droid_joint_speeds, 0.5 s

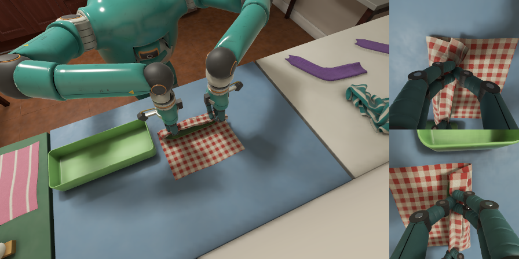R joints 137 63 -93 100 109 -83 -106, 526 -126 846, -1 0 -100, -98 18 1, 0, tips 0 -6 147, 12 5 147, -12 3 146. L joints 133 42 -85 79 -75 89 54, 567 22 845, -1 1 -100, 98 -18 -1, 0, tips 0 6 146, 12 -6 147, -12 -5 147. Torso joints 298. Base. Camera 841 -221 1400, -43 24 -87, 55 83 -4

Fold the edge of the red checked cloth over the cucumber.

[0.00, -0.01, 0.01, -0.07, -0.04, -0.01, -0.04, 0.91, 0.000, -0.076, 0.027, 0.000, 0.064, 0.018, 0.000, 0.063, 0.018, 0.01, -0.04, 0.00, -0.11, -0.03, -0.01, -0.07, 0.91, 0.000, 0.073, 0.026, 0.000, -0.060, 0.017, 0.000, -0.062, 0.018, 0.000, 0.000, 0.000, 0.000]
